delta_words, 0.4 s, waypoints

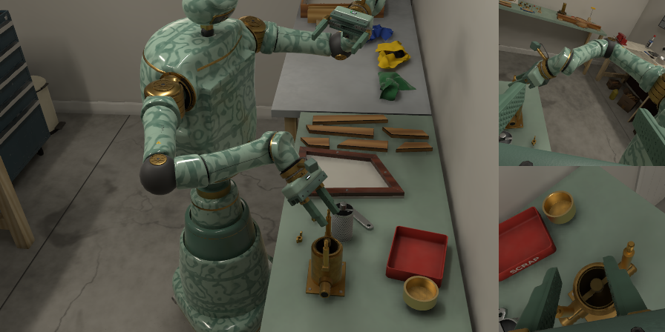R 133 889 1002, 56 72 -42, -62 2 -78, 44. L 190 604 1381, -57 23 -79, -82 -14 56, 110. Base. Camera 1104, -4 59 81, 100 7 0

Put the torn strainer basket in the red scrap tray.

R left 4 down 77 near 6 ccw 6 L right 1 B500500500
